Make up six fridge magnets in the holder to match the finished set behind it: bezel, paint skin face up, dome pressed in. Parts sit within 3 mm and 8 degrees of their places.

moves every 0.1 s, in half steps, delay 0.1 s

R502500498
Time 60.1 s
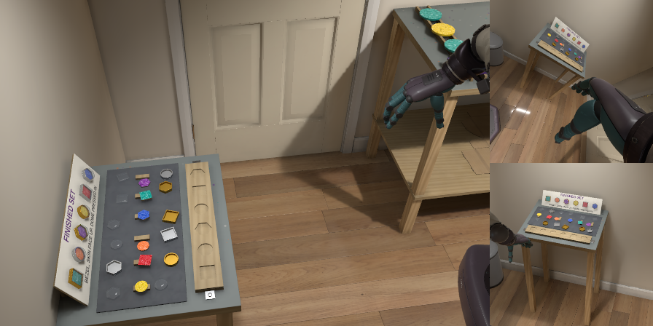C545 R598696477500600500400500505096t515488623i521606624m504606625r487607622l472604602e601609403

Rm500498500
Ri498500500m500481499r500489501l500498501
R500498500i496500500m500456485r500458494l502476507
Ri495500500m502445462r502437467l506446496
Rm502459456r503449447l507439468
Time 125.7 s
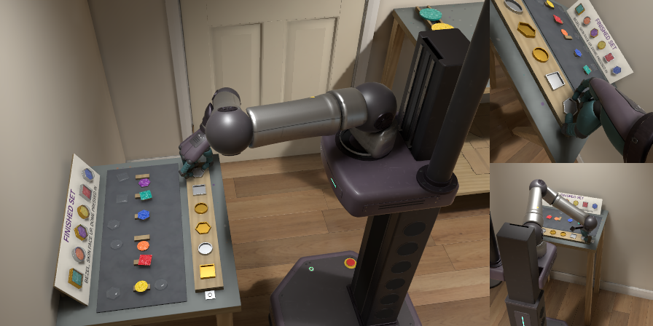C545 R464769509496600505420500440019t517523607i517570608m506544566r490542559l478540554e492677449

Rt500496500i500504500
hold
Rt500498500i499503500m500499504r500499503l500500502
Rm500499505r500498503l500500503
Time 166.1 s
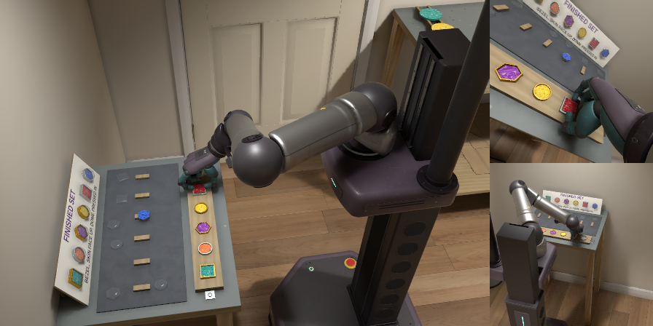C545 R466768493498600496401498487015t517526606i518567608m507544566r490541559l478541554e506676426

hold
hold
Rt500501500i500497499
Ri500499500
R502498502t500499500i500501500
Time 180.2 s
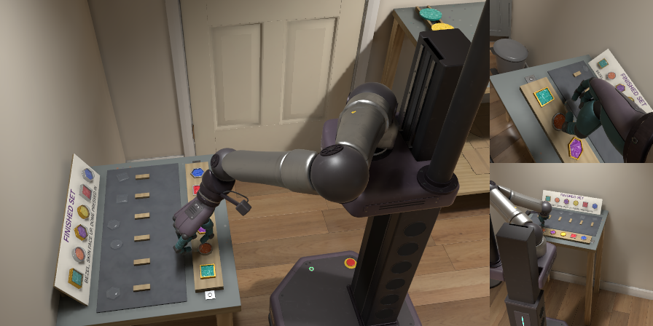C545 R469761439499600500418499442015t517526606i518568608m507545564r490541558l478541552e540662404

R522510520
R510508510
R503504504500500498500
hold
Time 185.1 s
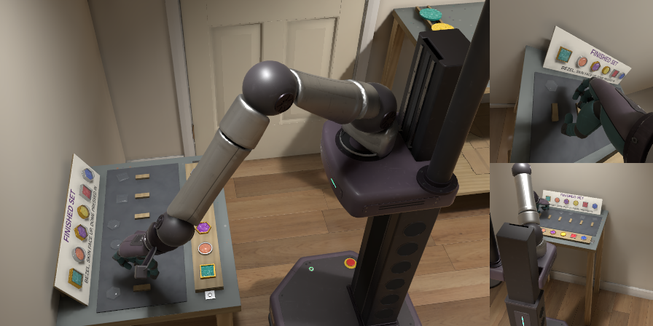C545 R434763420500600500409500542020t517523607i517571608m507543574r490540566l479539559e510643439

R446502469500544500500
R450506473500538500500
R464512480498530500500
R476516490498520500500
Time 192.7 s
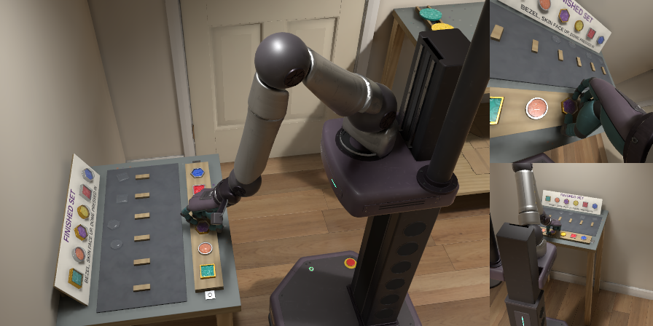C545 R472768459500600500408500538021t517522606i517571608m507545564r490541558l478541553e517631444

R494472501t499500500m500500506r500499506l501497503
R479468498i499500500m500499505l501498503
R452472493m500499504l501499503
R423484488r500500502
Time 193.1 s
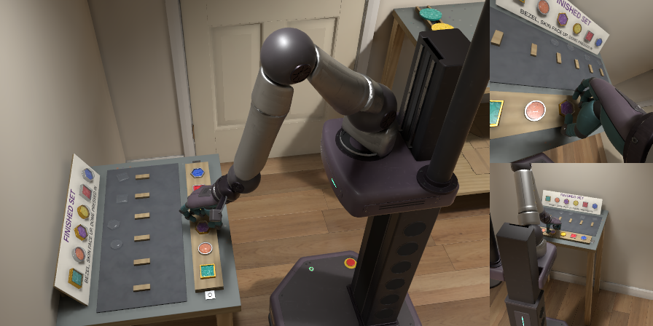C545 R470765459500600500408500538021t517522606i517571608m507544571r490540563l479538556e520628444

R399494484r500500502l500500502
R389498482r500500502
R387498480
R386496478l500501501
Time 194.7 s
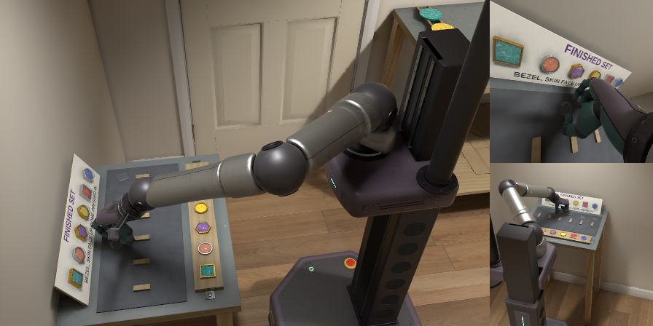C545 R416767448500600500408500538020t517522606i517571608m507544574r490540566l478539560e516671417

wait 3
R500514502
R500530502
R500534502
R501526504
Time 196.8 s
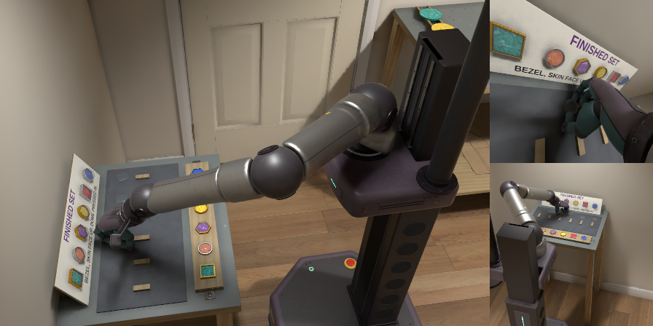C545 R416772448500600500408500538015t517526606i518567608m507544570r490540562l479539556e515674417

R561450535e517408515
R586454549498496500500i500495498m500500497r500501498l500501498e515374538
R604464556498496500500e504352575
R609476559500496498500
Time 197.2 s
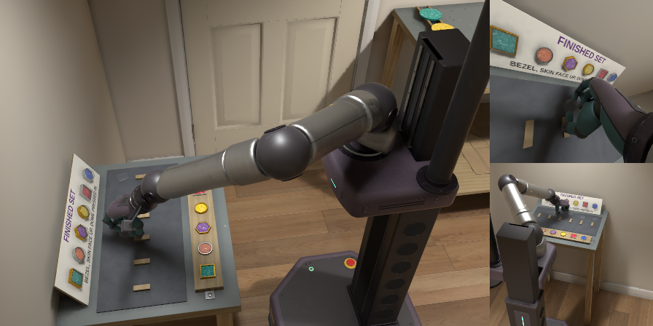C545 R422765452500600500407500537015t517526606i518567608m507544567r490540559l479539554e517659419

R608486557502494498500m500501499r500501499l500501499e471352672
R606492556
R605494552500492500500
R609496551500492500500
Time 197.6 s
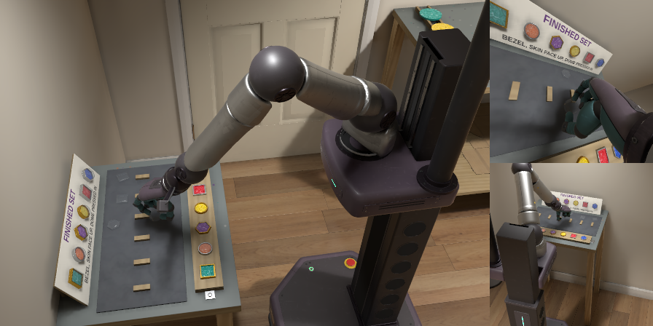C545 R443761463500600500406500535015t517526606i517567608m507545564r490541558l478541552e514633445

R607498549500492500500
R600500549498494500500
R581504540
R558508530
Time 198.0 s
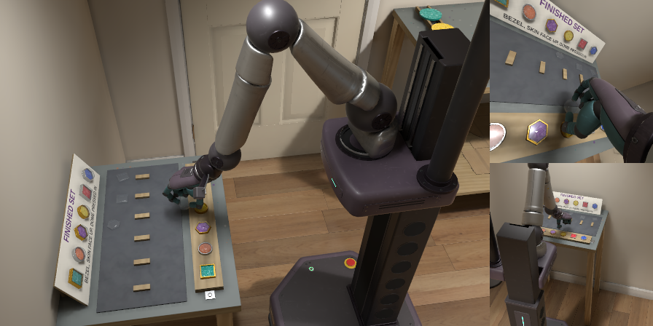C545 R461761472500600501405500531015t517526606i517567608m507545564r490541558l478541552e513625466

R533510516500498500500
R518510509
R507508503
hold
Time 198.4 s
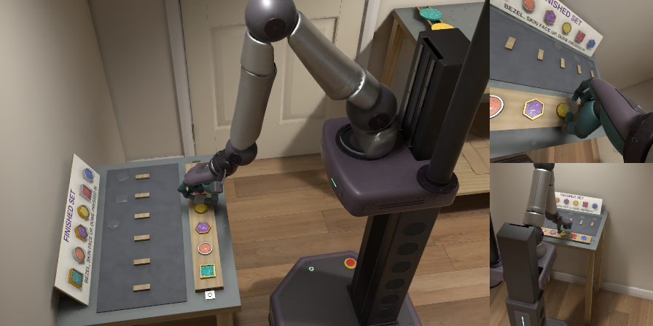C545 R469762476500600500405500530015t517526606i517567608m507545564r490541558l478541552e512624472

hold
hold
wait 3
R502512502
R503524504
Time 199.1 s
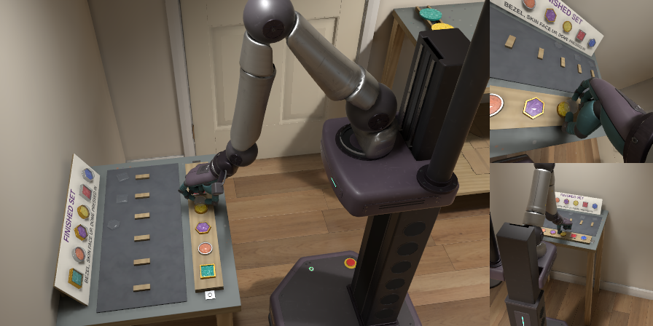C545 R469763476500600500405500530015t517526606i517567608m507545564r490541558l478541552e512625473

R503528504
R502524502
R502514502
R502508500
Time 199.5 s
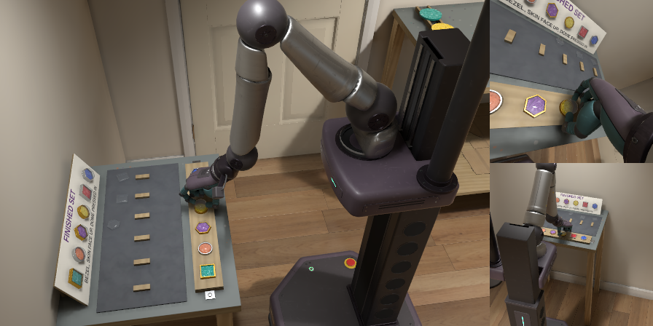C545 R469767476500600500405500530015t517526606i517567608m507545564r490541558l478541552e508628473

hold
R500502502
hold
hold
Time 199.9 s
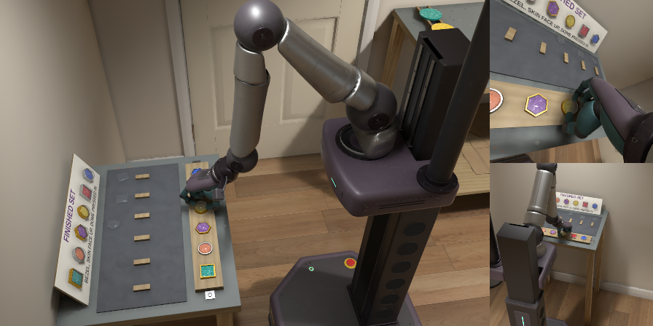C545 R469768476500600500405500530015t517526606i517567608m507545564r490541558l478541552e507630473

hold
Rt500502499i501496499r500501500
R502498500t500501500i500499500
Rt500499500i500501500r500499500
Rt499496500i499503500r500499500
Ri500503499
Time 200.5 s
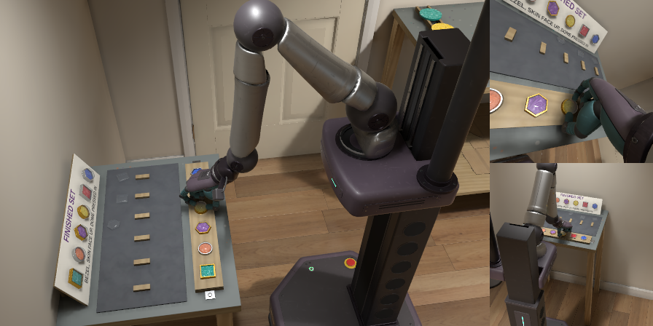C545 R469768476500600500405500530017t517525607i517568608m507545564r490541558l478541552e507630473

Ri500502500
R502496502i500502500m500499503r500500502l500500502
R502488502m500500506r500498503
R499478504m500499507r500499506l501498505
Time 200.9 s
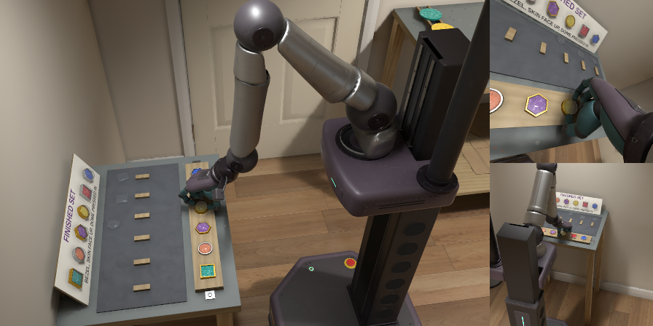C545 R469768476500600500405500530021t516522607i517571608m507544566r490541559l478541553e507630473

R486470511500494500500m500500506
R465470521500486500500l500500503
R432478539500474500500m500500502r500500502l500500502
R404490554500464500500r500500502l500500502
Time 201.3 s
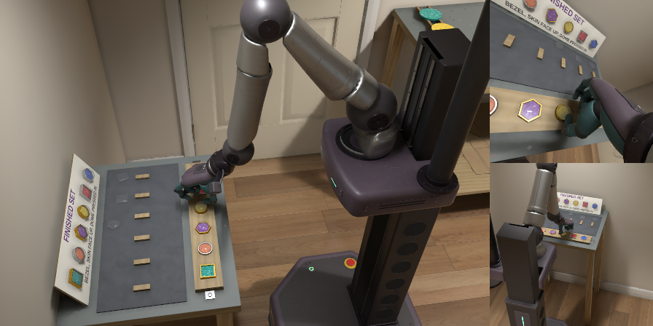C545 R465764478500600500403500525021t516522607i517572608m507544573r490540564l479540557e510626475

R386496566500456500500m500500501
R381498569500454500500
R379496571498452500500
R379498571498454500500
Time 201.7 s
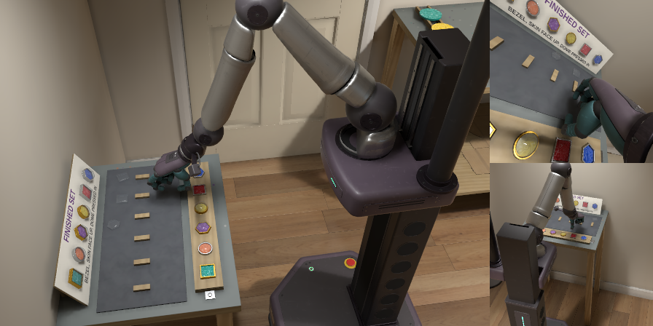C545 R446763488501600500400501500021t516522607i517572608m507544574r490540566l479539559e508629493

R379498573498454502500
R379496571500454502500
R384498568500456502500
R394500562498460502500e500634602
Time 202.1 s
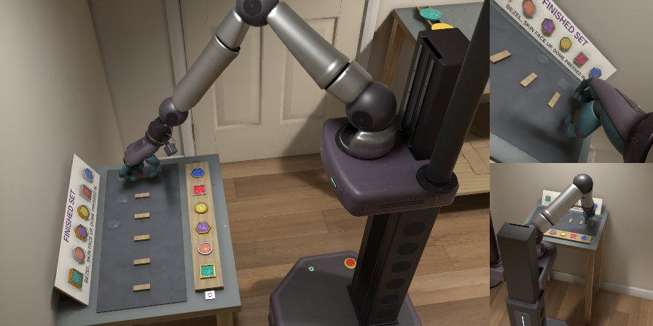C545 R427763498501600500403501475021t516522607i517572608m507544574r490540566l479539559e508643521

R422510549498470502500e494618564
R447516532498480502500e492588534
R474518515e493556516
R489514506e495530505
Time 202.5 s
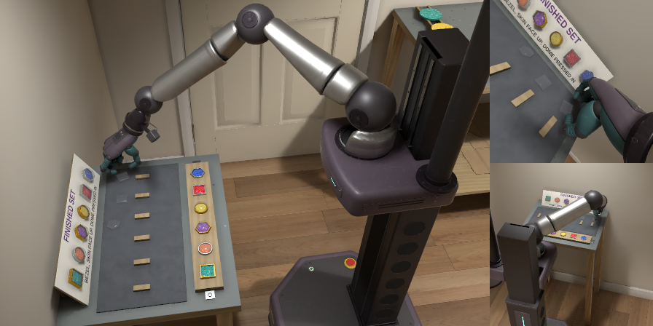C545 R411765508501600500411501455021t516522607i517572608m507544574r490540566l479539559e507664535

R498508500500498502500e496514501
Re498504498
hold
hold
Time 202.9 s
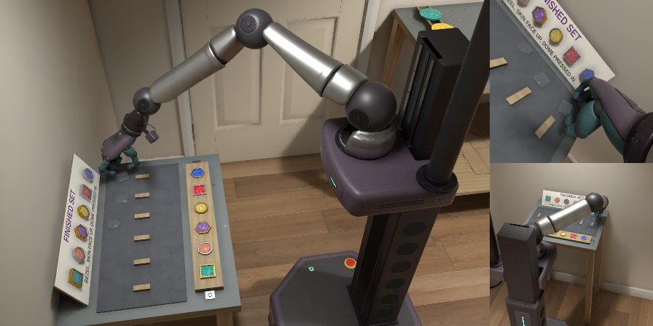C545 R410767508500600500411500454021t516522607i517572608m507544574r490540566l479539559e506668536

hold
hold
hold
R503498495
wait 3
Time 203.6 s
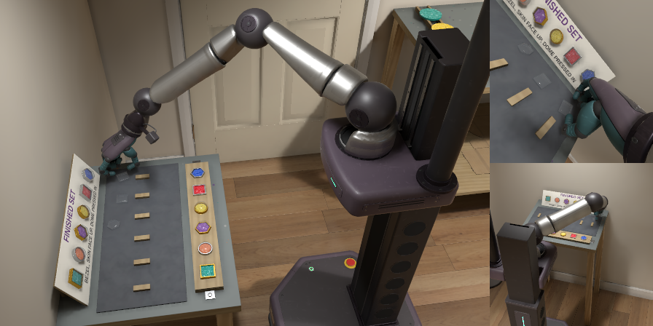C545 R410767508500600500411500454021t516522607i517572608m507544574r490540566l479539559e506667536

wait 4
R502514500500502500500
R502530498
R502536498
R502526498500502500500
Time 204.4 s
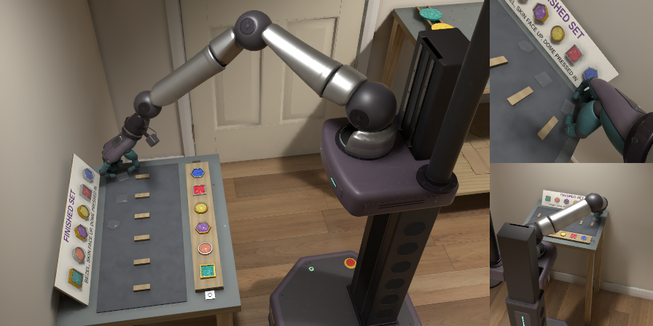C545 R410770508500600500411500455021t516522607i517572608m507544574r490540566l479539559e506669535

R502514500
hold
hold
Rt501505500i500495500
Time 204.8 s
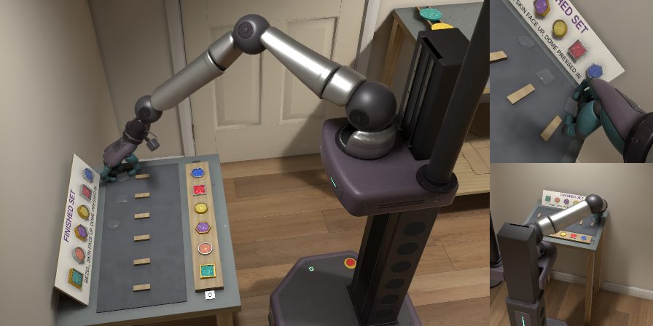C545 R410773508500600500410500455021t516522607i517572608m507544574r490540566l479539559e505671535

hold
Ri501495500
Rt500499500i500499500
Rt500501499i501497499m500500499r500500499l500500499
Rt500502498m500500497r500500497l501500497
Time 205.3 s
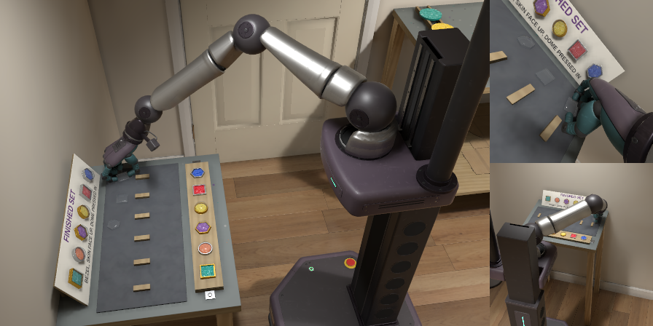C545 R410773508500600500410500455016t517525607i517568608m507544574r490540566l479539559e505671535

Rt500504498i500496498
R502490500t500504499i500495499m500500497r500500497
R506478499m500500497r500500497l500500498
R517464495500502500500m500500497l500500498
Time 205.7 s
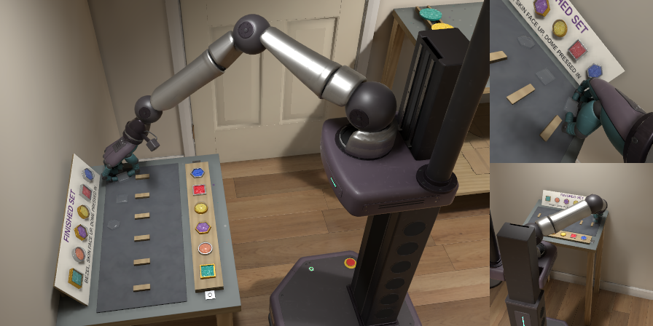C545 R410773508500600500411500455016t517525606i517568608m507544571r491540563l479539556e505671535

R537454489500506500500i501496498m500500497r500500497l500500498
R567452479500510500500
R595454474500516500500m500500497r499501498l500501498
R614464469500518500500
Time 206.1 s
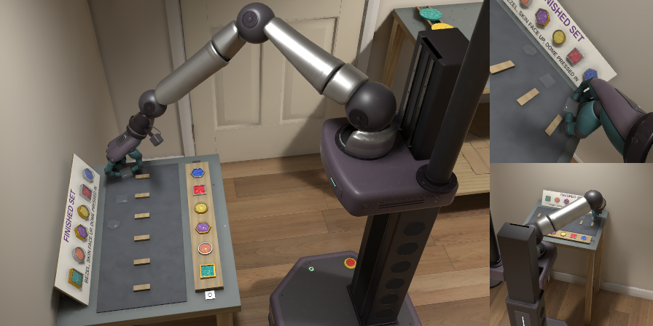C545 R415766506500600500409500458015t517525607i517567608m507544567r491540560l479539554e508661535

R620472468500520500500
R620484466500520498500m500501499r500501499l500501499
R620492466500520498500
R620498466500520498500
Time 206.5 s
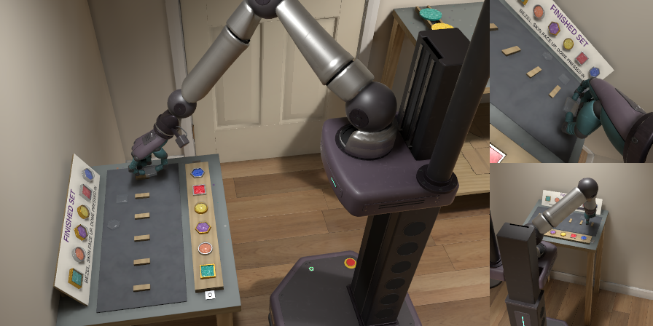C545 R435761501499600500405499469015t517525607i517567608m507544565r490541558l478541553e515641529

R618498468500520500500
R613500471500518500500
R603502473500516500500
R580506479500512498500
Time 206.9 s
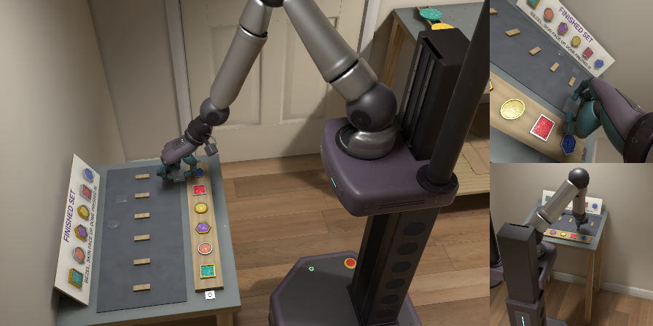C545 R455760495499600500402499480016t517525607i517567608m507545564r490541558l478541552e518630519

R554510484500508498500
R529510493
R513508495
R506504499
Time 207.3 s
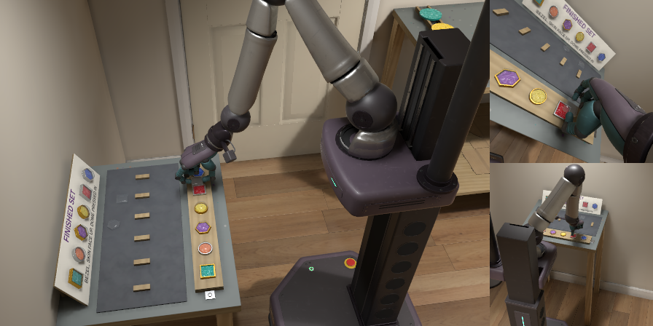C545 R466762492500600500401500486016t517525607i517567608m507545564r490541558l478541552e518627514

hold
hold
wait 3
R500500502
hold
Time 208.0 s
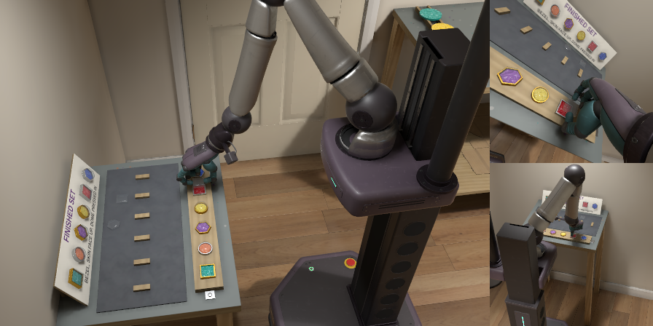C545 R466763492500600500401500486016t517525607i517567608m507545564r490541558l478541552e517628514

hold
hold
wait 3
R502512500500504502500
R504524499
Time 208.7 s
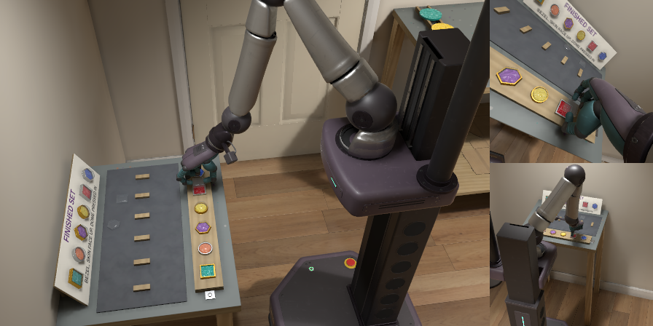C545 R466763493500600500401500486016t517525607i517567608m507545564r490541558l478541552e517628515

R504530499500504500500
R502524500
R502516500
hold
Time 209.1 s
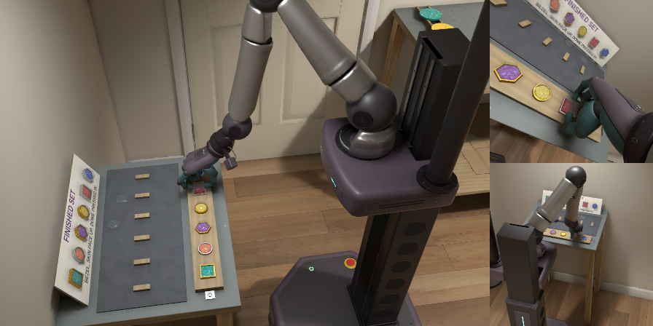C545 R466768492500600500401500488016t517525607i517567608m507545564r490541558l478541552e514631515

hold
R502500500
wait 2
Rt500502499i500498499
Rt499500500i500499500
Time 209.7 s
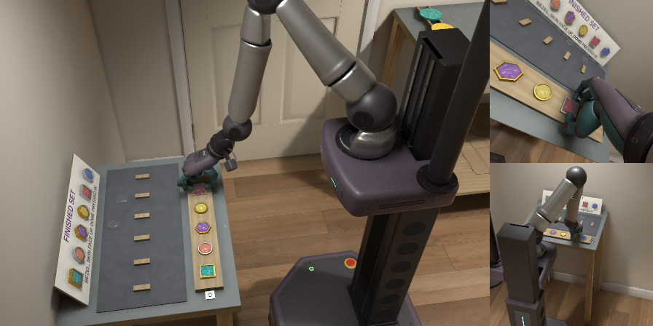C545 R466768492500600500401500488016t517525607i517567608m507545564r490541558l478541552e513632515

Rt500498500i500502500
Rt500496500i500503500
Rt500497500
Ri500502500
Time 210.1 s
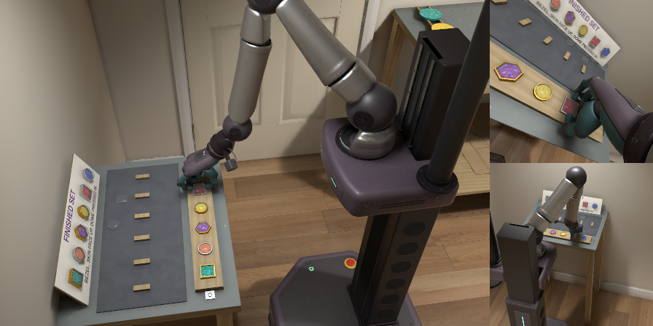C545 R467768492500600500401500488020t517523607i517570608m507545564r490541558l478541552e513632515

R500492500m500499505r500500502l500499503
R502482500m500499507r500498503
R495474497500498500500m500499507r500499506
R482470491500492500500m500500505l500500502
R460474481500482500500
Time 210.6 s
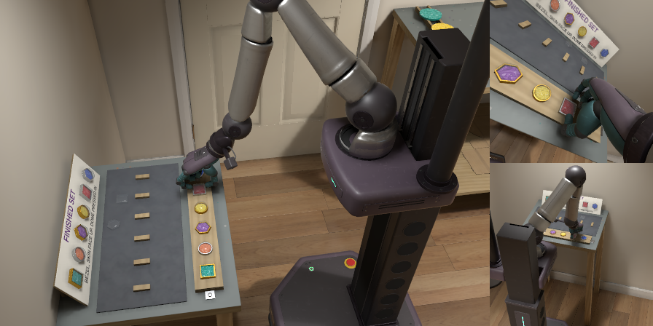C545 R466766492500600500401500488021t517522607i517571608m507544571r490540561l478540555e514630514

R433482468500470500500r500500502l500500502
R415492457500460500500r500500502
R406498452500456500500r500500502l500500502
R404498453500456502500
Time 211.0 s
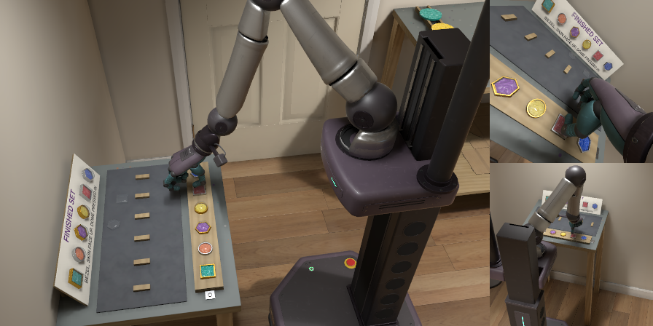C545 R458763488500600500403500476021t517522607i517571608m507544574r490540564l478540557e514631515

R404498453500456502500l501499502
R404496453498456502500m500500501
R404498453498456500500
R404498453498456500500
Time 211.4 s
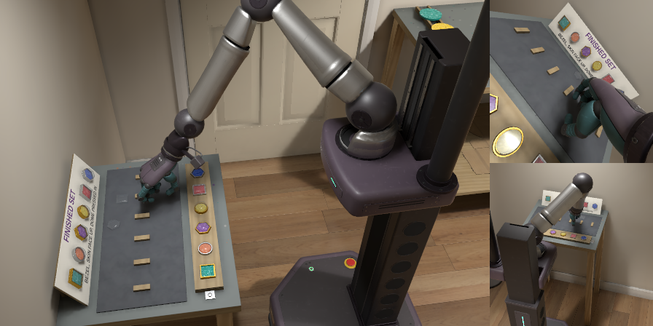C545 R441763479500600500413501451021t517522607i517571608m507544574r490540566l478540559e509643523

R404498453500456502500
R406498452500458502500
R412500453500460502500
R428508462498466500500
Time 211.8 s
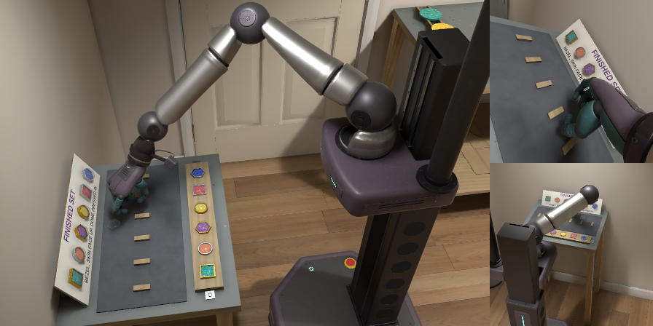C545 R424763471500600500429500430021t517522607i517571608m507544574r490540566l479539559e502662528

R450516473498476500500
R471518485500486500500
R486516492
R495512497500498502500
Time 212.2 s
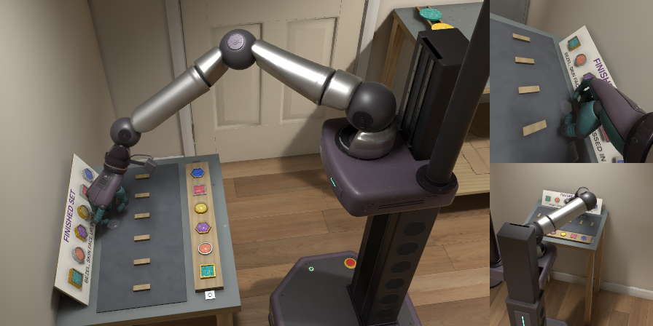C545 R411765464500600500444500417021t517522607i517571608m507544575r490540566l479539559e496675523

hold
hold
hold
hold
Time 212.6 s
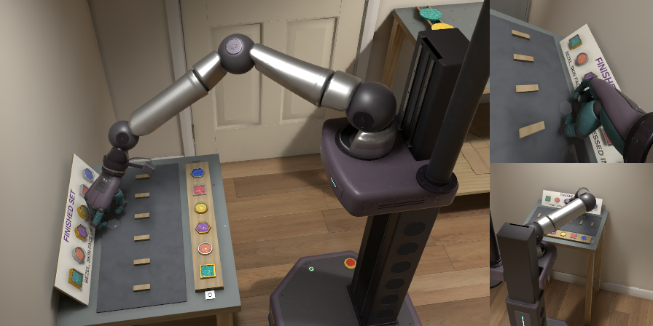C545 R411767464500600500445500416021t517522607i517571608m507544575r490540566l479539559e495677523

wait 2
R504514499
R504530497500502500500
R504536497
R504528497
hold
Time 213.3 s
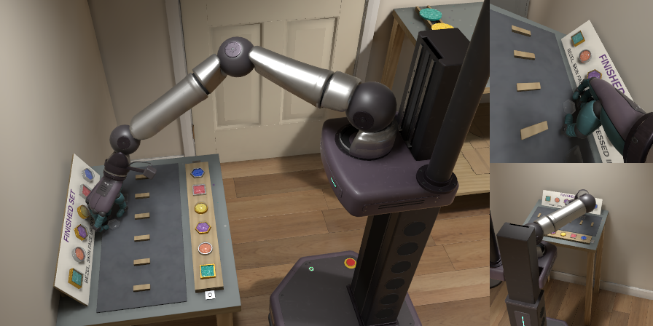C545 R411770464500600500445500417021t517522607i517571608m507544575r490540566l479539559e495679522

R500510500l500500501
Rt500505500i500495500
hold
Ri500495500
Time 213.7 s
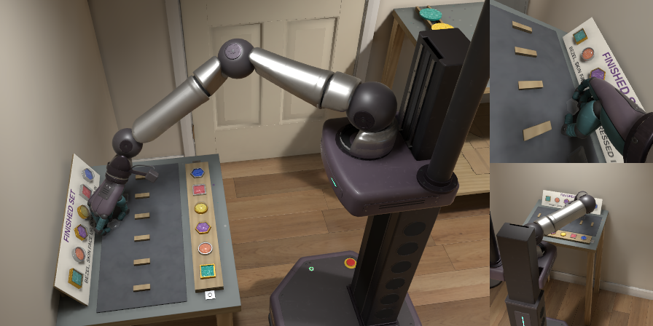C545 R411773464499600500444499417020t517523607i517571608m507544575r490540566l479539559e495680522

Rt500499499i500499499
Rt500501499i500497498m500500498r500500498l500501499
Rt501502499i501496498m500500497r500500497l500500498
R500496500t501504499m500500497r500500497l500500497
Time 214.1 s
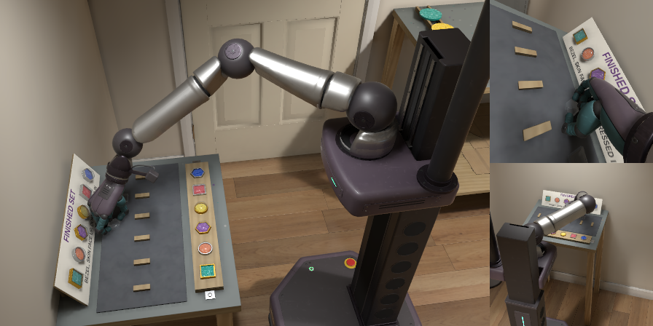C545 R411773464499600500444499417017t517524606i517568608m507544574r490540566l479539559e495680522

R500486500t500504499i500496499m500500497r500500497
R507472507m500500497r500500497l500500498
R519456515500502498500t500502499i501497499m500500497r500500497l500501498
R543450533500508498500m500500497r500501498
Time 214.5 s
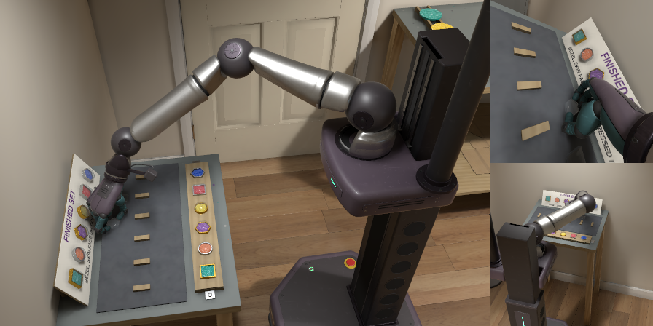C545 R411771464499600500444500417016t517525606i517567608m507544570r490540562l479539555e495679522

R567452555500512500500
R586460572500514500500i500497499r499502500
R596468578500516500500l500500501
R598478580500516498500
